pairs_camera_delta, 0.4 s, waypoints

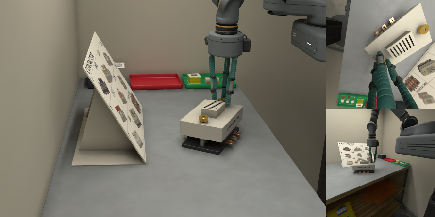R 178 -32 1412, -1 93 36, -36 33 -87, 32. Base. Camera 1427, 1 -93 -36

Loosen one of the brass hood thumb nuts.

position x=+0 y=+0 z=+1 rotation rx=-0.7 ry=+51.8 rz=+19.9 | base forward=+0 left=+0 turn_left=+0.0
